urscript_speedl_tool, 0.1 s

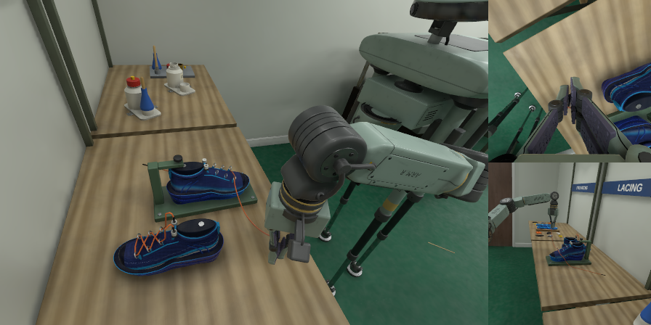R 102 394 231, -3 100 2, -99 -3 13, 3. Base. Camera 577, 6 64 77, 100 -10 0

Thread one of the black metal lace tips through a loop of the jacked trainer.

speedl(in_tool([-0.002, -0.002, 0.240, 0.05, 0.01, -0.54]), a=5)
rq_move(255)
set_base([0.000, 0.000, 0.00])
